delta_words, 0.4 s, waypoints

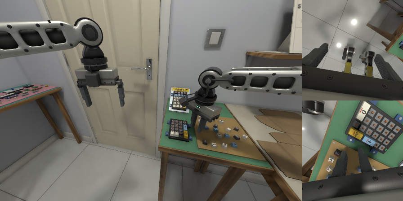R 190 300 317, 0 100 0, -47 0 88, 26. L -165 182 316, 0 100 0, 100 0 0, 110. Base. Camera 355, 0 48 88, 100 0 0

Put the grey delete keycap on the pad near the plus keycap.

R right 25 down 8 near 30 cw 42 L right 0 B500500500
